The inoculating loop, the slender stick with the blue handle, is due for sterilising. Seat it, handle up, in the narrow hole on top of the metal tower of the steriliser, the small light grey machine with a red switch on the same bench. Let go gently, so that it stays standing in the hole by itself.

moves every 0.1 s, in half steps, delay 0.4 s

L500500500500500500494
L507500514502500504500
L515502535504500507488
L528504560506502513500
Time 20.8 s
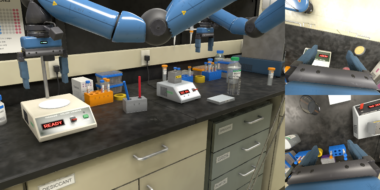C517 R587544617500600500418500442094e631510554 L431543422500600500418500442094e508505427

L536504580511502517482
L541504591516504514500
L543504595521506512494
L543504595524506508500
L545504594524506504494
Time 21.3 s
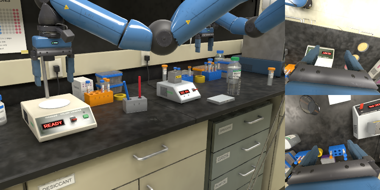C517 R587544617500600500418500442094e631510554 L434543429494600503418497443082e513512430

L547504593521506498500
L548506595522506495494
L548506595521508492500
L548506595519510488494
L549506594517510489500
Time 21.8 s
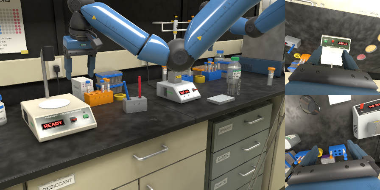C517 R587544617500600500418500442094e631510555 L448544458485596524416500446064e526525437

L548506592517510489494
L548508590516510492500
L548510590517510494500
L546512591516508496500
L543514590515504499500
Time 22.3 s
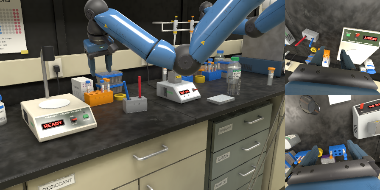C517 R587545617500600500418500442094e631510554 L461546484495591541412516455046e532530443

L538520575512502501500
L528524555
L516520532
L504508513
hold
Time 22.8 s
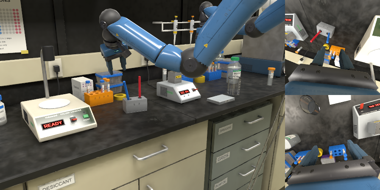C517 R587545617500600500418500442094e631510554 L473550509501584553410525464046e539533450

L499498498
hold
hold
L504516507500502500500
L505534515
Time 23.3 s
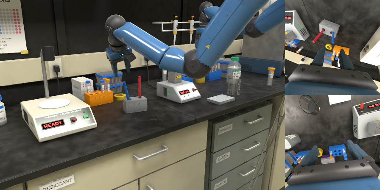C517 R587545617500600500418500442094e631510554 L476553515501584555410525464046e542534452

L507550523
L507560528502500499500
L506562526
L507556523500500500484
R502498499 L505544520
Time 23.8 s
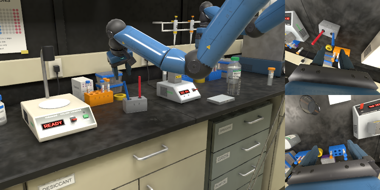C517 R587545617500600500418500442094e631510554 L477558518502584555410525465046e543535452

L504530513
L503514505
hold
L500500500
L500500500500500500470
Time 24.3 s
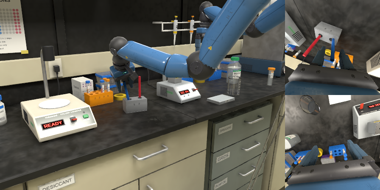C517 R587544617500600500418500442094e631510554 L478573524503584555410526465046e546536454

hold
hold
hold
L500496500
L498480496
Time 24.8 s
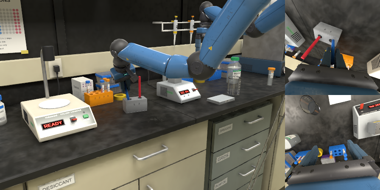C517 R587544617500600500418500442094e631510554 L479575525502584555410526465011e546536454

L496462493
L497446490
L496436488
L496436488
L496444491
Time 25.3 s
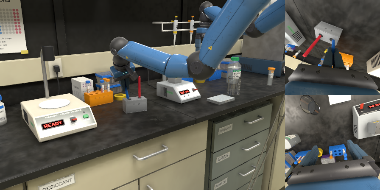C517 R587544617500600500418500442094e631510554 L478572524502584555410525465010e546536454

L497468495500500500500
hold
L500500500
hold
L501496502
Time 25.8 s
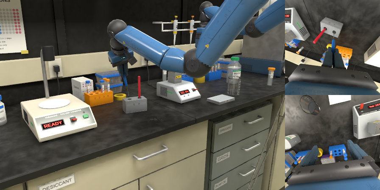C517 R587544617500600500418500442094e631510555 L477556522502583555410525465010e543534454

L505478511
L511456521498502501500
L521440537495502503500
L532432551491502504500
L544436561489504505500
L551446566489504505500
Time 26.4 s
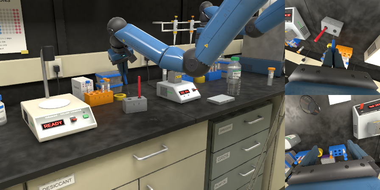C517 R587544617500600500418500442094e631510554 L477554523502583555410525465010e542533455

L559458569489504505500
L565470568489506505500
L569478566489506505500
L572486567489504505500
L573492566488504504500
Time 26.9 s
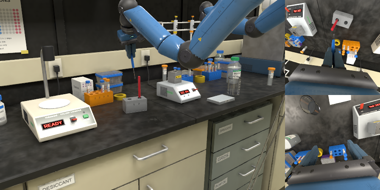C517 R587544617500600500418500442094e631510554 L487538537500588548408518466010e541528467

L575498565488504504500
L573498566489504505500
L573498566490504507500
L575498565491504504500
L575502565491504504500
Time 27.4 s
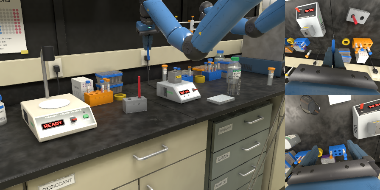C517 R587544617500600500418500442094e631510554 L506533556497593538406510468010e548523481

L574502563493504504500
L573504560495502503500
L561506550
L545508536
L522504518
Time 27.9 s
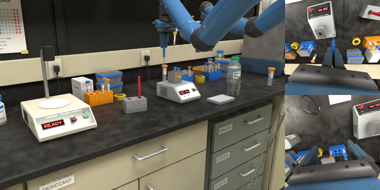C517 R587544617500600500418500442094e631510554 L527533574494596528404502471010e558517495

hold
hold
hold
L500500500
L500506500
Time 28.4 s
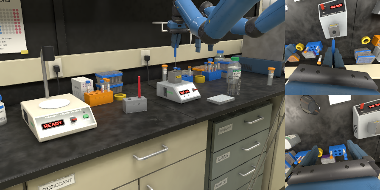C517 R587544617500600500418500442094e631510554 L541535586493596526404500472010e566512502

L499514498
L498522496
L499524498498500501500
L499524498
L502526499
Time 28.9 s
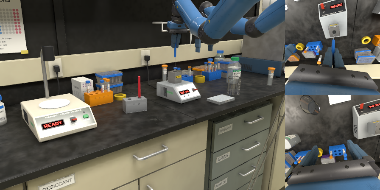C517 R587544617500600500418500442094e631510554 L541535586493596526404500472010e566512501

L502534499
L500542500
L499542498
L500536500
L500528500
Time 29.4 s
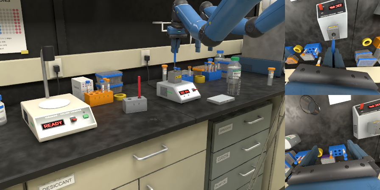C517 R587544617500600500418500442094e631510554 L541542586492596525404500472010e566514500

L501522497
L502512499
L502504499
hold
hold
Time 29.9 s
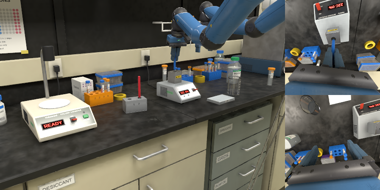C517 R587544617500600500418500442094e631510554 L540552586492596525404500472010e567517497

hold
L500500500500500500500
hold
hold
hold
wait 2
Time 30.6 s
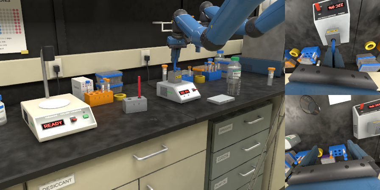C517 R587544617500600500418500442094e631510554 L541554586492596526404500472010e567518497

hold
hold
L500500500500500500530
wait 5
L501494497500500500532
L502480495
L503462492
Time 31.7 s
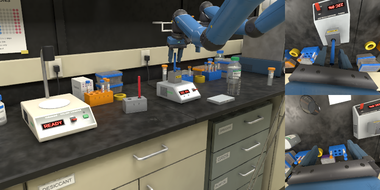C517 R587544617500600500418500442094e631510554 L541554586492596525404500472040e567518497

L504444489
L506430486
L505426484
L505430484499500498500
L503442487
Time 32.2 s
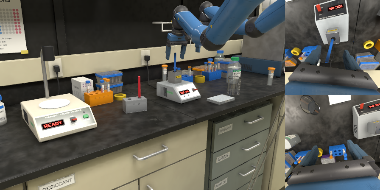C517 R587544617500600500418500442094e631510554 L541548585492596526404500472072e567518497

L503458492
L502480495
hold
hold
hold
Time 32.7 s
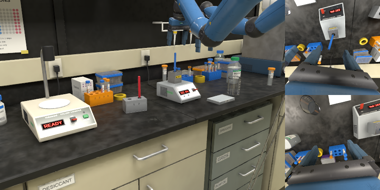C517 R587544617500600500418500442094e631510555 L542530581493596526404500472072e566514500

hold
hold
hold
hold
hold
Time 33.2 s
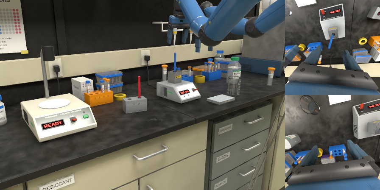C517 R587544617500600500418500442094e631510554 L542529581493596525404500472072e566513500

hold
hold
hold
hold
hold
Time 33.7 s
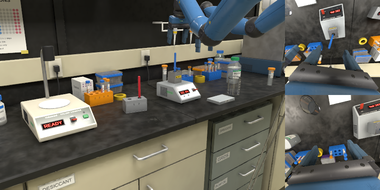C517 R587544617500600500418500442094e631510554 L542529581493596525404500472072e566513500

done
